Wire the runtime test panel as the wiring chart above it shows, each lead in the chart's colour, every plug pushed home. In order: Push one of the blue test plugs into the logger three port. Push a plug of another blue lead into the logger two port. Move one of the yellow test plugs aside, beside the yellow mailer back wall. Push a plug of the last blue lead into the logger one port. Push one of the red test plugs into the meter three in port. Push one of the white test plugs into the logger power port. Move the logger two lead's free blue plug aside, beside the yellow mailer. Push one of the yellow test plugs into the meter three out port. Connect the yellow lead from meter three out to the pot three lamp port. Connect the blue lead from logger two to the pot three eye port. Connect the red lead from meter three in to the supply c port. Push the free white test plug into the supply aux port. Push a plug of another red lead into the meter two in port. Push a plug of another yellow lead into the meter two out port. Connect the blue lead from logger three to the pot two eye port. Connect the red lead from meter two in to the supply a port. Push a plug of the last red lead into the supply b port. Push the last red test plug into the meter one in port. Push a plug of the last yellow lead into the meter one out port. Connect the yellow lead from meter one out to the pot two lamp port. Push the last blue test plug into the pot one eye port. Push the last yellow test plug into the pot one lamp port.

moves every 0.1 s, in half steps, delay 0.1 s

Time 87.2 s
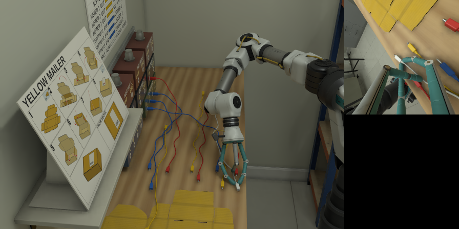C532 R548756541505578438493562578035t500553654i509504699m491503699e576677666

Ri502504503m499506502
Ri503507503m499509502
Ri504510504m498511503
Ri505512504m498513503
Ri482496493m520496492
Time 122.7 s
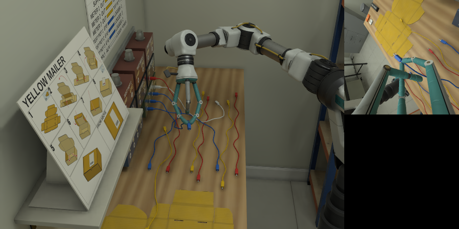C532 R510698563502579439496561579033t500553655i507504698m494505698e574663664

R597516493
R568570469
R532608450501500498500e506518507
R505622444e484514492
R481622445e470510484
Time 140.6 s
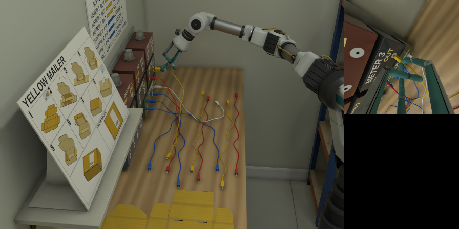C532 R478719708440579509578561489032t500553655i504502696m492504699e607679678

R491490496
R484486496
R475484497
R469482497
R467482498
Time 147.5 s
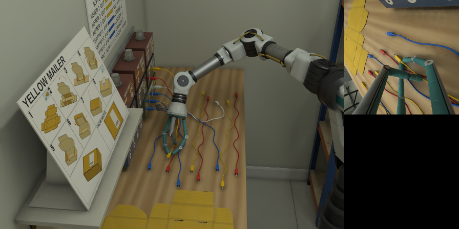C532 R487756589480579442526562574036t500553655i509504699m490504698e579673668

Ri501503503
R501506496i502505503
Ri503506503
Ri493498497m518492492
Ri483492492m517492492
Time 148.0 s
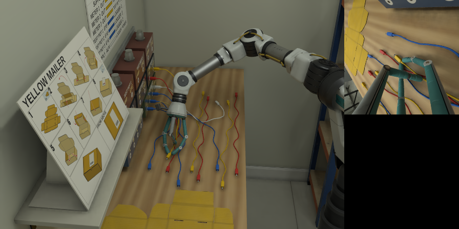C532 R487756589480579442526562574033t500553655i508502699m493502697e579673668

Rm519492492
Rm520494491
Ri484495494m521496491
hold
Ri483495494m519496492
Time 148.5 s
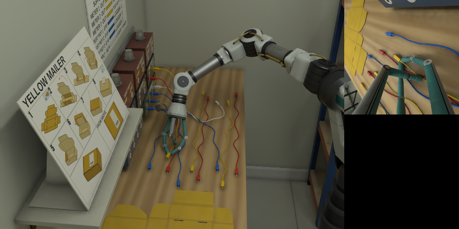C532 R487756589480579442526561575031t500552654i508501698m495500696e579673668

hold
hold
hold
R503480497
R507458498
R526428495497508501500
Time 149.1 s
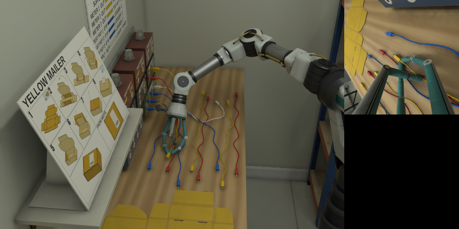C532 R487755589480579442526561575032t500553655i509500699m495499696e580673668

R552412494499520502500
R577408506500530500500
R583412528500536500500
R569420559500540500500
R546424585500540500500
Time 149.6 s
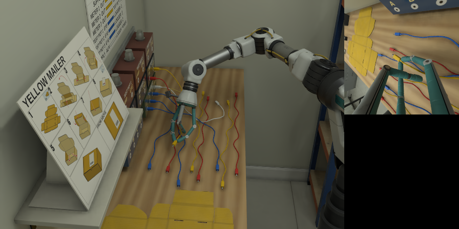C532 R498738591470579446538562569032t500553654i509500699m496499695e600676677

R523426601500540500500
R509428609499540497500
R501428612499542497500e555522507
R499428613501542498500e543518504
R495428612501542498500e533516502
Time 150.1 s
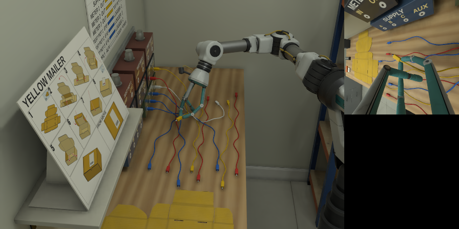C532 R501722617454579459559562552032t500553654i510500699m496499695e615681679

R493430611502540501500e523512501
R491430610502540501500
R489430610502542501500
R489430610500542500500
R490430608500542500500
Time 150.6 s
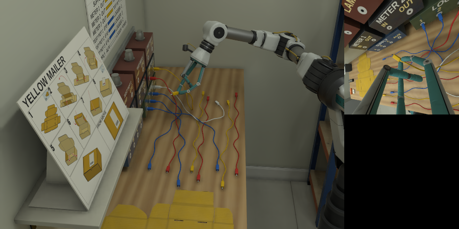C532 R498709639445579472571562534032t500553654i510500699m496499695e620682680

R491430610500542500500e487492499
R492428609503542499500e481492499
R491428610503542499500e475488499
R488430609502542501500e473486498
R479438608502542501500
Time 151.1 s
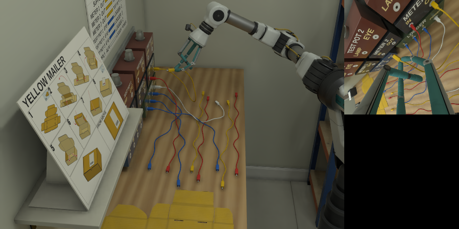C532 R495695664440579490578561512032t500553654i510499699m496499695e616680680

R463450601502542501500
R441478574503536499500
R431504544502530501500
R443514519502520501500
R467510507
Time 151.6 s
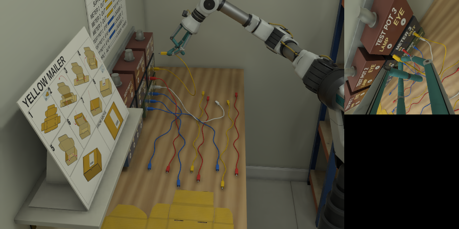C532 R483690682439579507579561490032t500553654i510499699m496499695e606674678

R489502502
hold
hold
hold
R503496497
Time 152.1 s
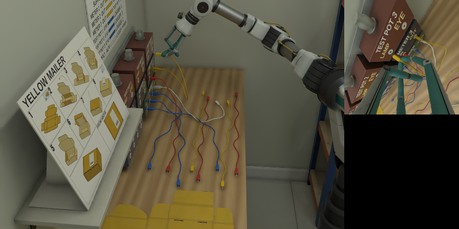C532 R481690683439579508578561489032t500553654i510499699m496499695e605674678

hold
hold
hold
hold
hold
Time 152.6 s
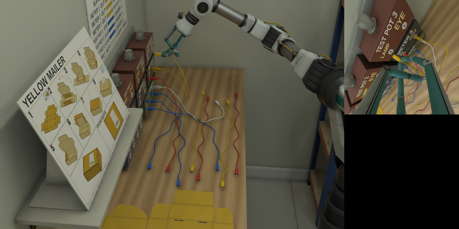C532 R481690683439579508578561489032t500553654i510499699m496499695e605674678

hold
hold
hold
hold
R487510499
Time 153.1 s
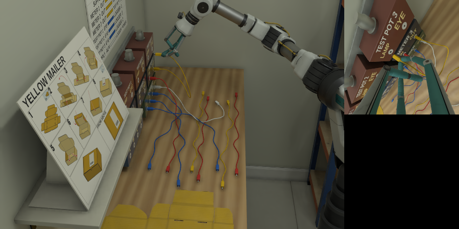C532 R481690683439579508578561489032t500553654i510499699m496499695e605674678

R473520498
R468524498
R474518496
R482510497
R484504496
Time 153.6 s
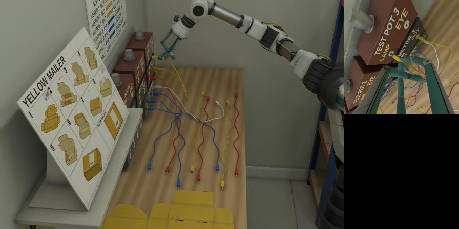C532 R476695683439579508578561489032t500553654i510499699m496499695e602672677

R489496496
R491488494
R493482495
R491482494
R493486495501500503500
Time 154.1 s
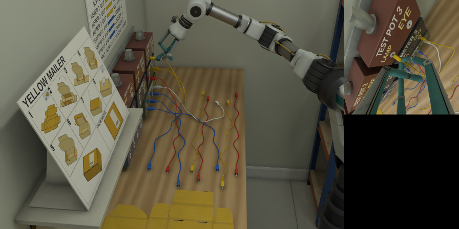C532 R474694683439579508578561489032t500553654i510502699m496501695e600671677

hold
hold
hold
R497496497
hold
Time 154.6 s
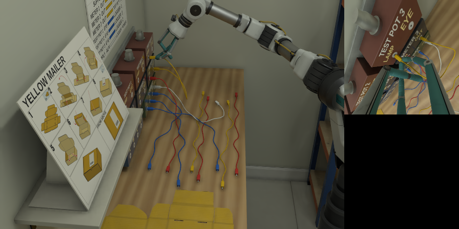C532 R474693682439579509578562489032t500553654i510503699m496502696e600671677

hold
hold
hold
hold
hold
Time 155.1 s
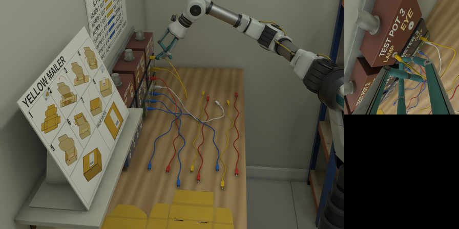C532 R474693682439579509578562489032t500553654i510503699m496502696e600671677

R493494497
R486490497
R477488498
R470486499
R468486500
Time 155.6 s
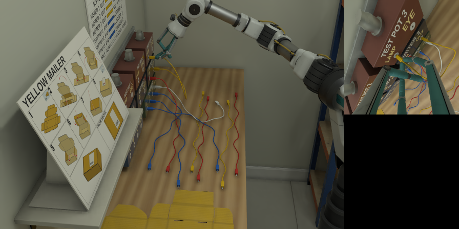C532 R472691682439579508578561489037t500553654i510509700m496507696e598670676

R468486500
hold
R484496498
R502508494
R518516492
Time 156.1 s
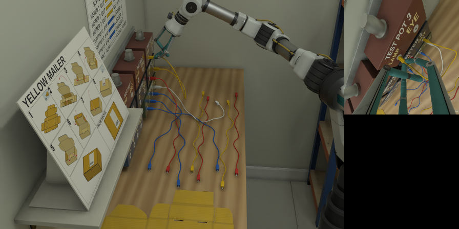C532 R471691683440579509579561489040t500553654i510512700m496510696e596669675

R520516493
Ri480490493m517493493
hold
hold
hold
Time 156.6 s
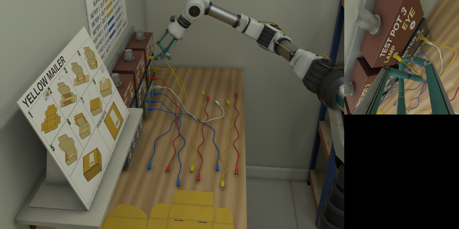C532 R473693682439579509578562489032t500553654i510503700m496501696e600671677

hold
Ri500504500m492505502
Ri499506499m486508503
Ri499508499m485509504
Ri498506499m491505502
Ri498501500m503498500
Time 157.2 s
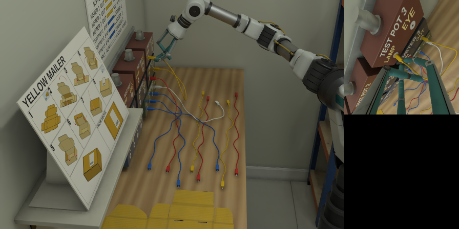C532 R473693682439578509578562489045t500553654i509511699m482509699e600671677

Ri500496500m507496499
Rm507496500
Ri500495500m504498500
Ri500497500
Ri499496500
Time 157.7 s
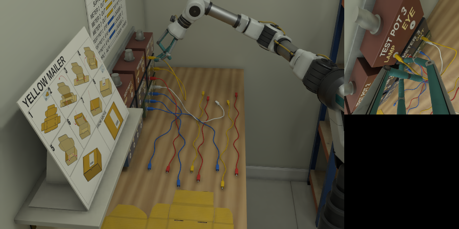C532 R473693682439579509578562489038t500553654i510507700m490505699e600671677

Ri498495500
Ri497494500
Ri496495499
Ri496497498
Ri496500497
Ri496502497
R508486497i496503497
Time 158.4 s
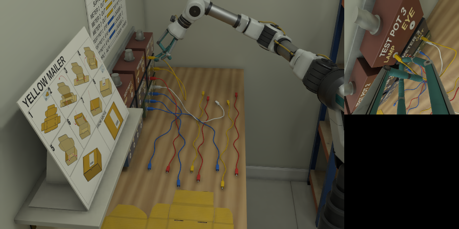C532 R473693682439579509578562489037t500553654i509505699m490505699e600671677

R517468494i497504498
R538446491500494500500i497503499
R562428484500482500500i498500501
R581440467500470500500i502498502
R587468442500460500500m501500501e547526512
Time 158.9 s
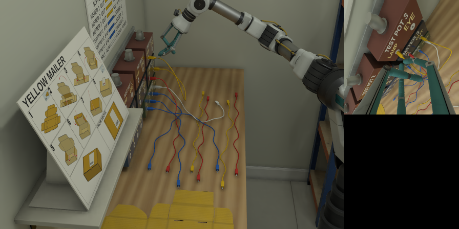C532 R481684679438578504578562496037t500553654i507507699m490505699e603672678

R583502419501456498500i502498501
R574528404501454498500
R566544397499452497500
R560552395498452499500
R552554394498452499500
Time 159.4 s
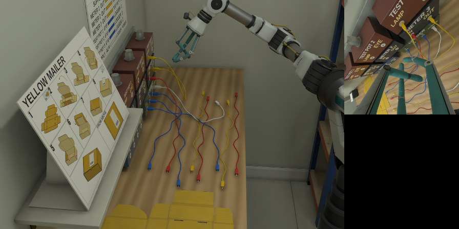C532 R497690657441579482575562524037t500553654i509506700m491505700e615678680

R545558391498452499500
R533560388498450499500
R520562388498450499500
R508564387498452499500
R497564387498452499500
